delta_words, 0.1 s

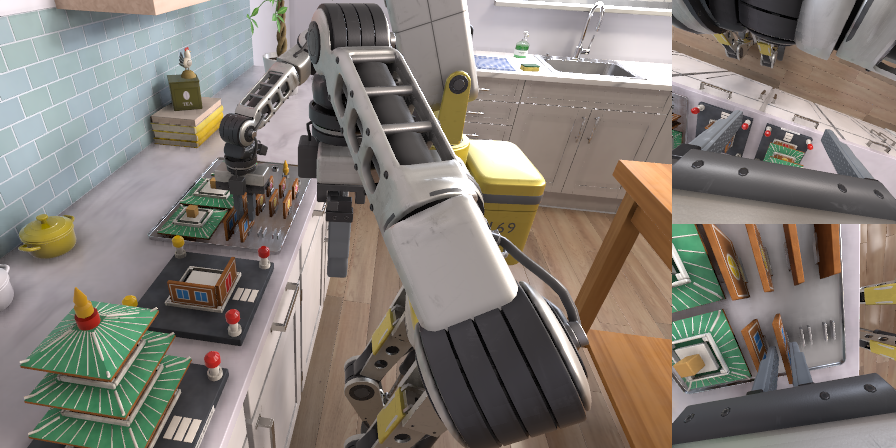R -191 545 856, 0 100 1, 99 0 -15, 17. L 13 283 410, 0 100 0, -2 0 -100, 110. Base. Camera 1516, 2 55 84, 100 -4 0

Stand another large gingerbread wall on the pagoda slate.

R right 0 close 10 B500500500
